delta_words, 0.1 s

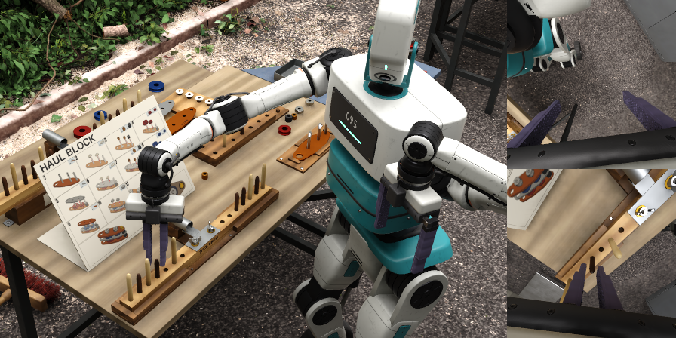R -176 1220 1209, 0 98 -21, 100 -1 -4, 22. L 343 997 1055, 0 100 0, 40 0 -92, 128. Base. Camera 1319, 3 61 79, 100 -5 0

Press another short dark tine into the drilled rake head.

R left 1 up 24 away 8 tipaway 0 L right 0 B500500500
